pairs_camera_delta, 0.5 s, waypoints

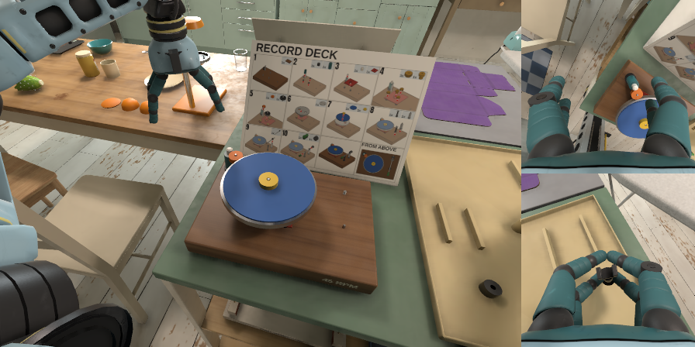R 736 58 502, 44 10 89, 78 45 -44, 0, tips 19 -9 129, 19 6 128, -19 13 130, -19 -13 131. L -152 -136 521, 0 70 72, 95 -22 22, 112, tips 19 66 131, 19 -66 131, -19 -66 131, -19 66 131. Base. Camera 490, 0 -70 -72

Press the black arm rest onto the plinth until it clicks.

R: position x=-132 y=-2 z=-3 rotation rx=+0.0 ry=-2.2 rz=-2.0 grip=+7 thumb thumb_x=+0 thumb_y=-4 thumb_z=+1 index index_x=+0 index_y=+4 index_z=+1 middle middle_x=+0 middle_y=-2 middle_z=-1 ring ring_x=+0 ring_y=+3 ring_z=-1 | L: position x=+0 y=+0 z=+0 index index_x=+0 index_y=+0 index_z=+0 middle middle_x=+0 middle_y=+0 middle_z=+0 | base forward=+0 left=+0 turn_left=+0.0
